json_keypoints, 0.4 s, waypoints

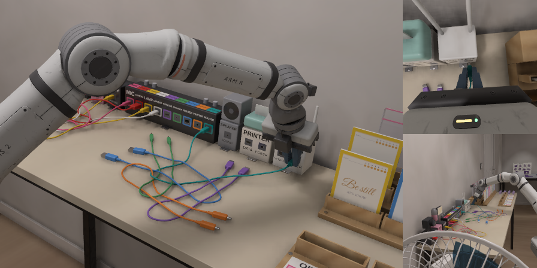R 575 -545 50, 45 -15 -88, -32 -95 1, 10. Camera -368 -555 508, 89 21 -41, 27 -96 8
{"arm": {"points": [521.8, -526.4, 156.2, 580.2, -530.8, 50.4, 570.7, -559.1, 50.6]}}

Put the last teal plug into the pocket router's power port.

{"arm": {"points": [532.4, -529.8, 156.4, 589.3, -538.9, 50.6, 583.0, -557.9, 50.7]}}
